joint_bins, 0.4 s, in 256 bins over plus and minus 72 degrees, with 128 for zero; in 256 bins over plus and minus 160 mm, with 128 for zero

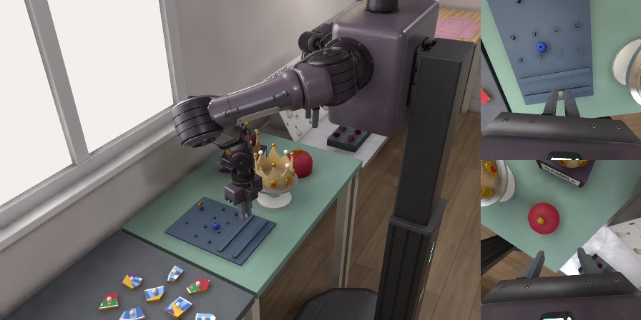R joints 98 64 -124 123 -65 -12 -79, 351 -264 182, 0 0 -100, 71 -71 0, 66. L joints 78 50 -121 113 -54 -22 -45, 331 210 85, 0 0 -100, -23 -97 0, 14. Torso joints 858. Base. Camera -296 1084 966, 49 -68 -54, -83 -56 -5

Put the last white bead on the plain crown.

128 128 128 129 128 128 128 152 141 106 136 133 111 139 111 26 127 128 128 128
